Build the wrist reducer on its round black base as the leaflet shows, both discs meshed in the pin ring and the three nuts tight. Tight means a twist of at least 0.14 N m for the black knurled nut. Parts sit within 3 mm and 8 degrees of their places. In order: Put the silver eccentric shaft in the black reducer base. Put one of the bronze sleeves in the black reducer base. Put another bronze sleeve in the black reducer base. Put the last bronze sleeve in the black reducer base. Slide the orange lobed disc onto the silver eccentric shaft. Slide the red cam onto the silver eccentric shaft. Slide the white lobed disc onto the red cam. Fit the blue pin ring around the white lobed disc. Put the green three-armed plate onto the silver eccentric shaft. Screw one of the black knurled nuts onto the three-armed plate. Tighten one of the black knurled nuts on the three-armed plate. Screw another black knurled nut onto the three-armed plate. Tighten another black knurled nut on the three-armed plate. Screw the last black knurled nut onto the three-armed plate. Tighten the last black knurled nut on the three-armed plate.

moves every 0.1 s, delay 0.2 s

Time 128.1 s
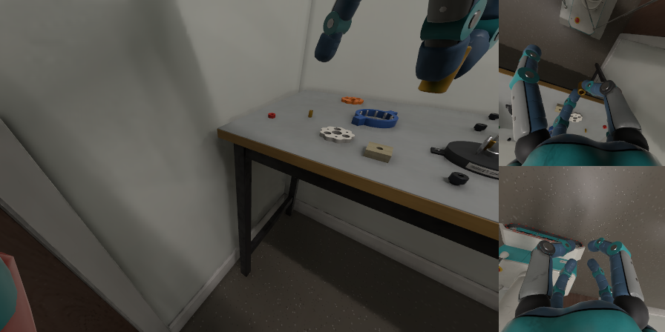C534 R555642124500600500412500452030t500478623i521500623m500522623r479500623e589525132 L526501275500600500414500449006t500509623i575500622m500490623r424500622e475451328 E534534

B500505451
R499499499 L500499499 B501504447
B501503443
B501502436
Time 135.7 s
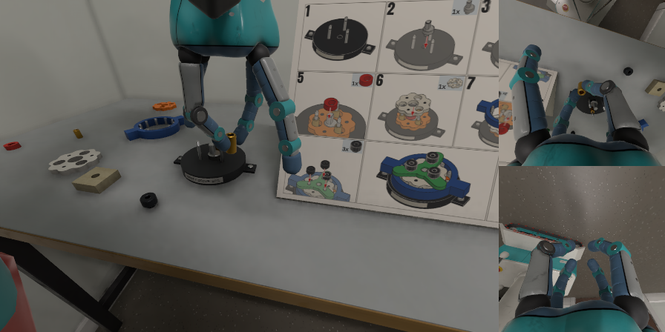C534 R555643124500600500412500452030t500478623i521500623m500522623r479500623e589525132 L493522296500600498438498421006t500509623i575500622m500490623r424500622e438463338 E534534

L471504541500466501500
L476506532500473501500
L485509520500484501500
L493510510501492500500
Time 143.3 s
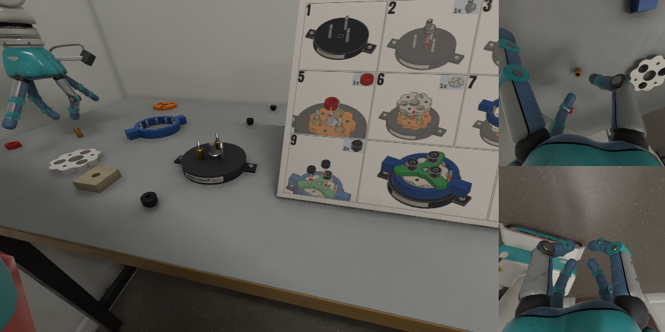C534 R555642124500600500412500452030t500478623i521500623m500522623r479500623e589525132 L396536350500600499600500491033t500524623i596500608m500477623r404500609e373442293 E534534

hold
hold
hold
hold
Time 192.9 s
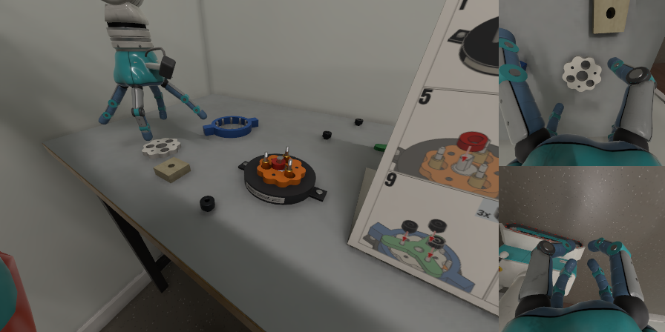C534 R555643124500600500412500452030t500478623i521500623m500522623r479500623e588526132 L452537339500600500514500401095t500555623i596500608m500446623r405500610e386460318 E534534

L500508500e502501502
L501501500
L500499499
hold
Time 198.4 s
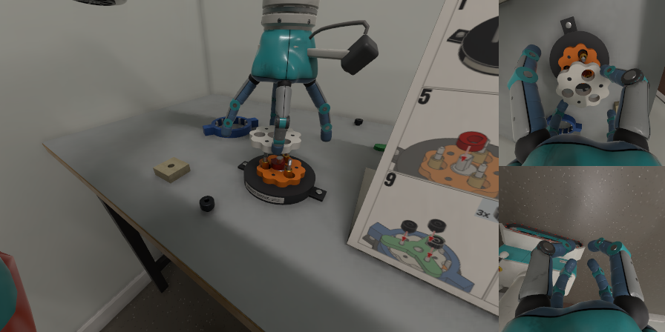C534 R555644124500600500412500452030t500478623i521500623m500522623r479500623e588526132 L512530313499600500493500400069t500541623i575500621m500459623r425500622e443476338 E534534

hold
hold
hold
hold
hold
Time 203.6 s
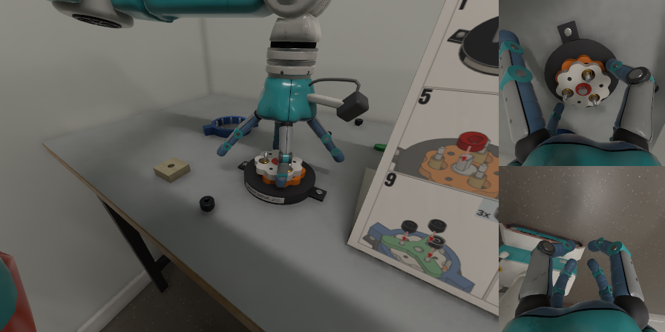C534 R555643124500600500412500452030t500478623i521500623m500522623r479500623e588526132 L513540313500600500493500400091t500552623i595500610m500447623r405500609e445483337 E534534

L498475503t500517500m500483500
L496465508500501500500t500510500
L490467522500503500500t500503500
L482479540500504500500
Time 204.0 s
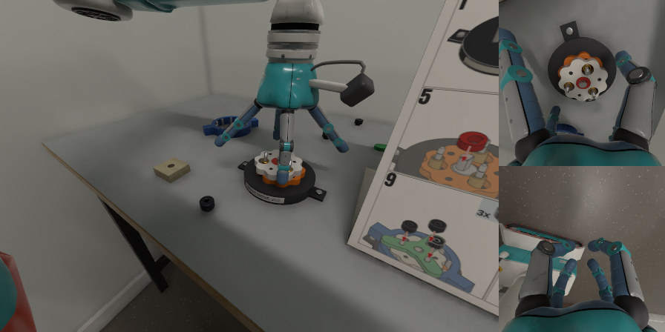C534 R554643124500600500412500452030t500478623i521500623m500522623r479500623e588526132 L513535313500600500493500400122t500568623i596500609m500433623r404500609e444480338 E534534

L475491553500505500500
L473497558500506500500
L473499559500506500500
L474499558500506500500
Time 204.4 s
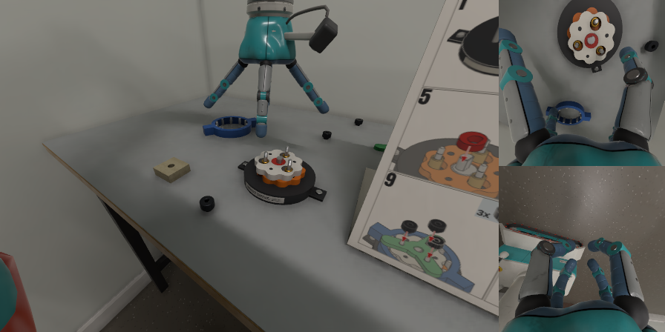C534 R555643124500600500412500452030t500478623i521500623m500522623r479500623e588526132 L505525329500600500487500401126t500572623i596500609m500428623r404500609e433473338 E534534

L475503556500505500500
L477510551500505500500
L482521539501504500500
L489531523501503500500
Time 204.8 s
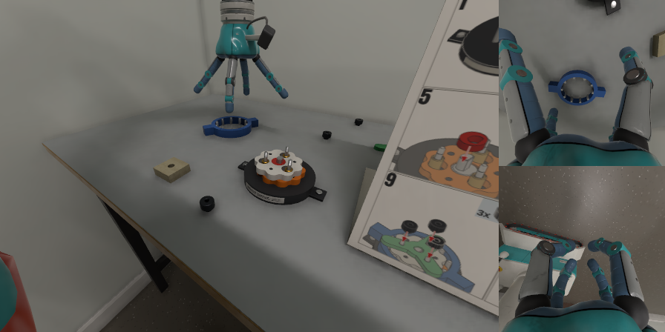C534 R555643124500600500412500452030t500478623i521500623m500522623r479500623e588526132 L494526355500600499478499402126t500572623i596500609m500428623r404500609e423472337 E534534

L495531510
L499522503
L500513500
hold
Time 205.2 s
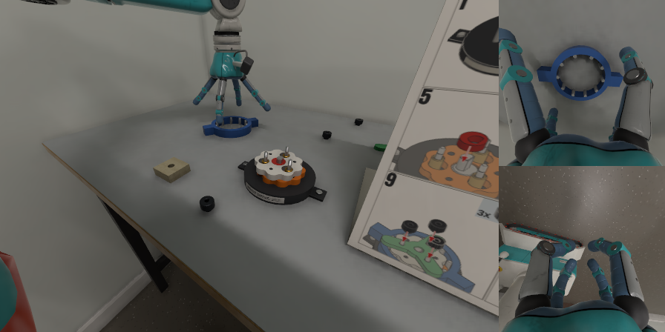C534 R555643124500600500412500452030t500478623i521500623m500522623r479500623e588526132 L488538367500600499474499403126t500572623i596500609m500428623r404500609e423477337 E534534

hold
hold
hold
hold
hold
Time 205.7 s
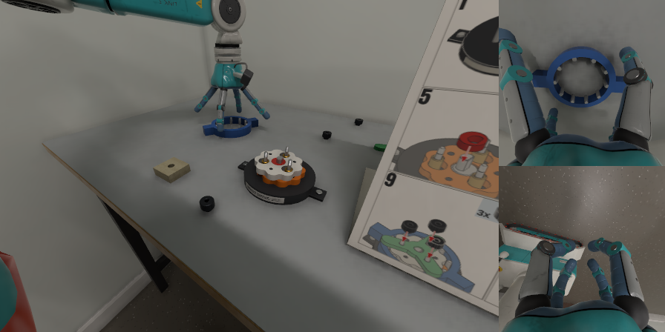C534 R555643124500600500412500452030t500478623i521500623m500522623r479500623e588526132 L488541367500600500474500403126t500572623i596500609m500428623r404500609e423479336 E534534

hold
L500504500
L500509500
L500511499500501500500
L500509499
hold
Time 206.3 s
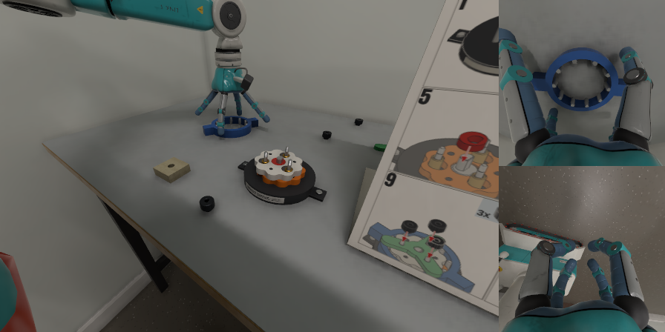C534 R555643124500600500412500452030t500478623i521500623m500522623r479500623e588526132 L488544367500600500474500403126t500572623i596500609m500428623r404500609e423480336 E534534

L500500500
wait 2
Lt500495500m500505500
hold
Lt500495500m500505500
Lt500496500m500505500
Lm500505500
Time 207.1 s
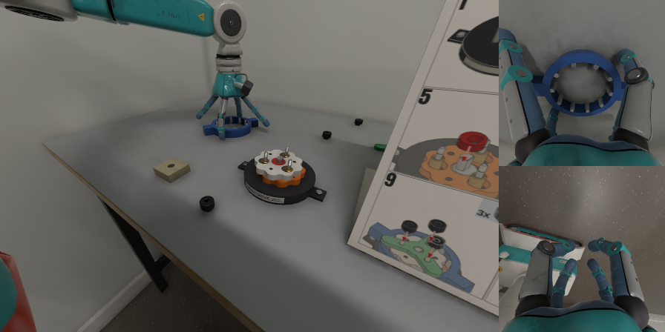C534 R555643124500600500412500452030t500478623i521500623m500522623r479500623e588526132 L489546367500600500473500404119t500566623i596500609m500434623r404500609e424481336 E534534

Lt500498500m500505500
Lt500498500m500505500
Lt500497500m500505500
Lt500497500m500505500
Lt500497500m500499500
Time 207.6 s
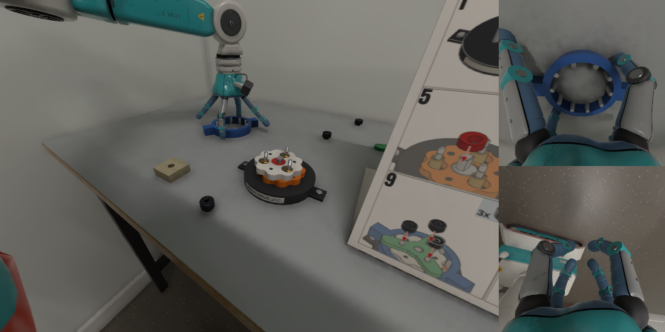C534 R555643124500600500412500452030t500478623i521500623m500522623r479500623e588526132 L489546367500600500473500404108t500562623i596500609m500440623r404500609e424481336 E534534

Lt500501500m500502500
Lt500493501i499500501m500514501r501500501
Lt500484501i496500503m500526500r504500503
Lt500478500i494500505m500532497r506500505
Li495500504m500530497r505500504
Lt500478499i495500504m500532496r505500504
Li495500504r505500504
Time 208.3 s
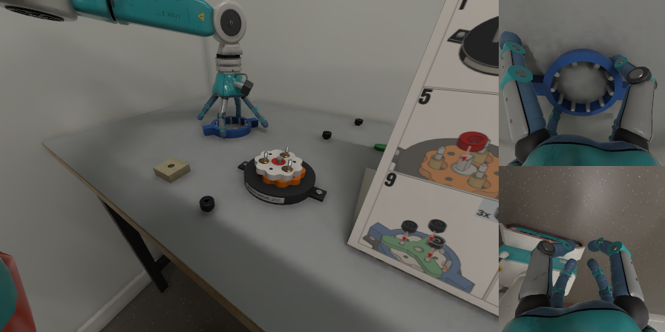C534 R555643124500600500412500452030t500478623i521500623m500522623r479500623e588526132 L489546367500600500473500404102t500559624i592500612m500444623r408500612e424481336 E534534

Li494500504r506500504
hold
L500498500
L500491500t500478500i496500502r504500502
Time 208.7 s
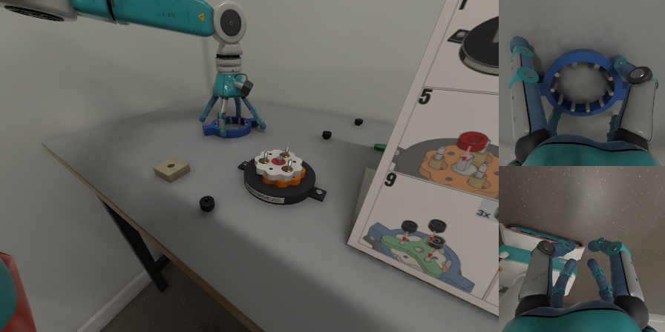C534 R555643124500600500412500452030t500478623i521500623m500522623r479500623e588526132 L489546367500600500473500404102t500559623i585500617m500444623r414500617e424481336 E534534

L500483500
L500472498500498500500i496500502r504500502
L502463495500495500500i496500502r504500502
L506462486500485500500
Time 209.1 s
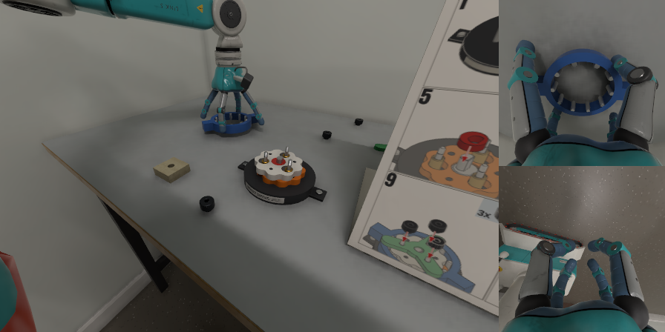C534 R555643124500600500412500452030t500478623i521500623m500522623r479500623e588526132 L489542367500600500474500404102t500559623i581500619m500444623r419500619e423479336 E534534

L510469477500475500500i496500502r504500502
L512480472500469500500
L513490469500466500500
L514496467500464500500
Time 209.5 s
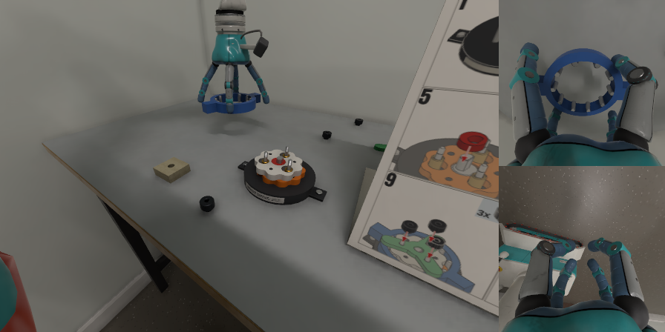C534 R555643124500600500412500452030t500478623i521500623m500522623r479500623e588526132 L492528360500600500501500400102t500560623i577500621m500445623r423500621e422473337 E534534

L515498466500463500500
L514498467500463500500e511498502
L514498467500463500500e512498502
L514498466500463500500e513502502
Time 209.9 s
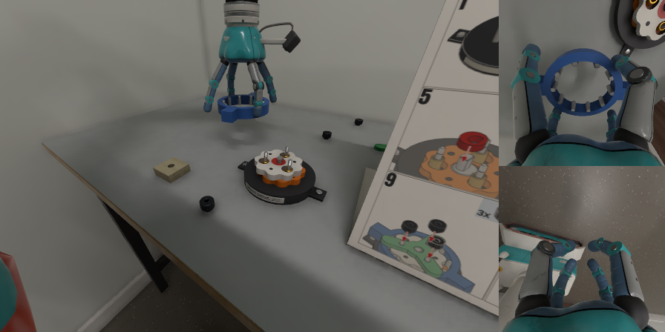C534 R555643124500600500412500452030t500478623i521500623m500522623r479500623e588526132 L498526345500600500553500415102t500560623i576500622m500445623r424500622e425473337 E534534

L514498466500463500500e516506501
L514499467499463500500e517506501
L515499467500463499500
L514499467500464500500
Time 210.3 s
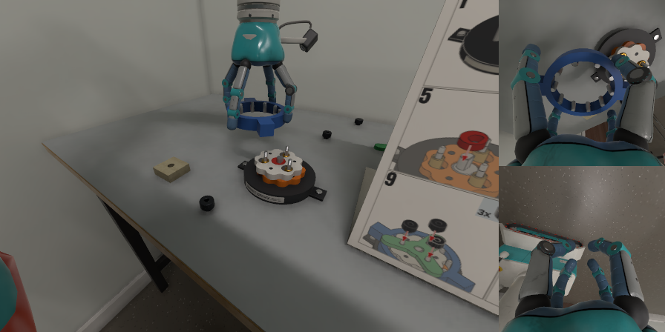C534 R555644124500600500412500452030t500478623i521500623m500522623r479500623e588526132 L505527331500600500590500457102t500560623i576500622m500445623r424500622e431474338 E534534

L513498470500466500500
L511501474500471500500
L509503478500476500500
L506506486500484500500
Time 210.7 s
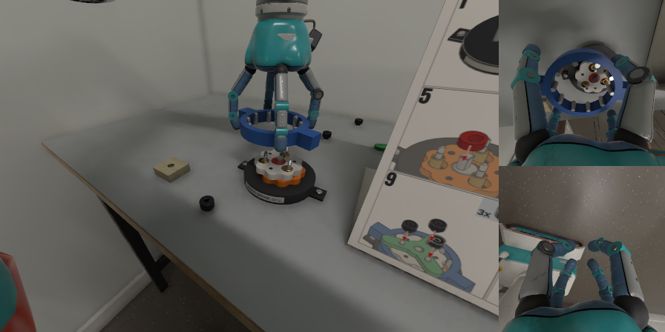C534 R555643124500600500412500452030t500478623i521500623m500522623r479500623e588526132 L511527317501600500600499508102t500560623i576500622m500445623r424500622e439476338 E534534

L503508492500492500500
L500505497
L500501499500499500500
hold
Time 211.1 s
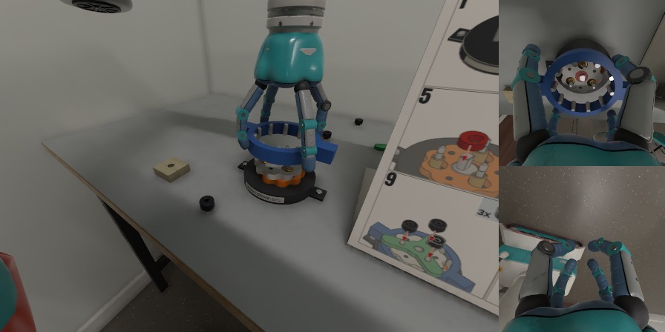C534 R555643124500600500412500452030t500478623i521500623m500522623r479500623e588526132 L513530312501600500596499528102t500560623i576500622m500445623r424500622e444478338 E534534

hold
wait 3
L499504500
L499509499
L499511499
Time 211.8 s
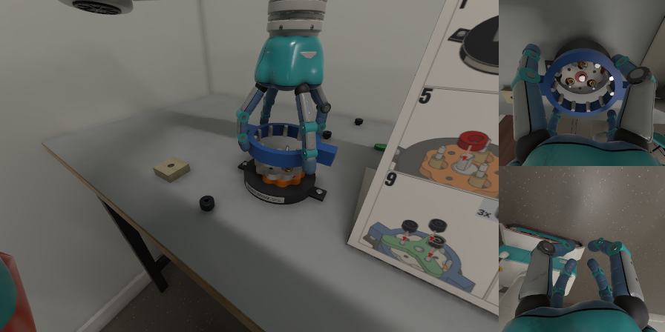C534 R555643124500600500412500452030t500478623i521500623m500522623r479500623e588526132 L513530312501600500596499528102t500560623i576500622m500445623r424500622e445479338 E534534

L500510500
L500505500
L500500499500500499500
hold
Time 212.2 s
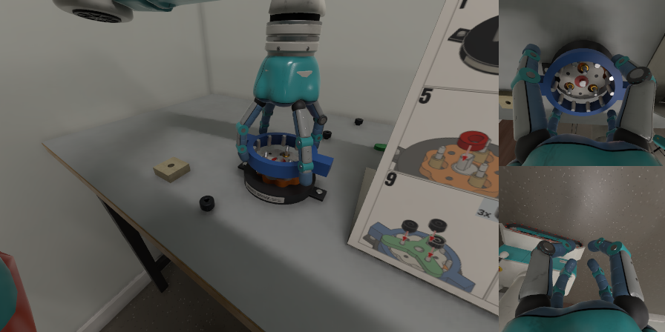C534 R555643124500600500412500452030t500478623i521500623m500522623r479500623e588526132 L513535312501600500596499528102t500560623i576500622m500445623r424500622e444482337 E534534

hold
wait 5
L500499500
L499500500500499500500
L499500500
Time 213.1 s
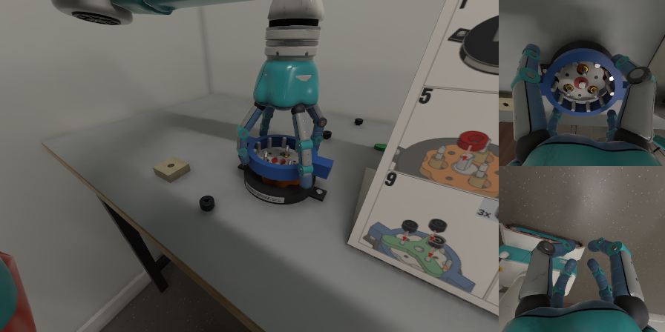C534 R555643124500600500412500452030t500478623i521500623m500522623r479500623e588526132 L513536311502600500596499528102t500560623i576500622m500445623r424500622e444482337 E534534

L500501500
L500501500
L500501499
hold
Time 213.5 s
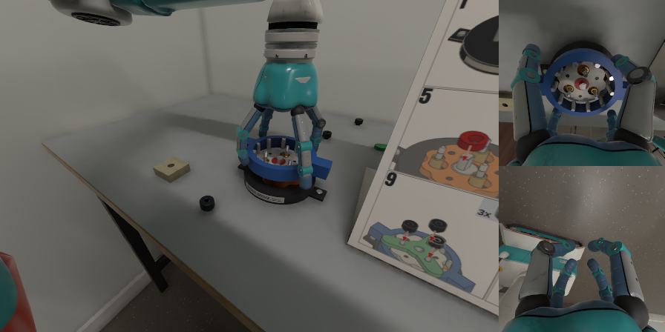C534 R555643124500600500412500452030t500478623i521500623m500522623r479500623e588526132 L513537312502600500596499529102t500560623i576500622m500445623r424500622e444482337 E534534

hold
hold
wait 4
L499503500
L499507500
